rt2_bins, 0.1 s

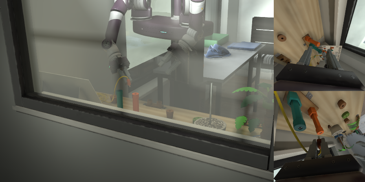R 450 99 215, 12 73 -67, -92 33 20, 16. L 335 243 281, 69 -26 -67, 63 -23 74, 49. Base. Camera 1567 1337 766, -65 -68 -34, -72 70 -3

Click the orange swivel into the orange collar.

0 127 136 126 125 119 140 234 128 128 128 128 128 128 122 128 128 128
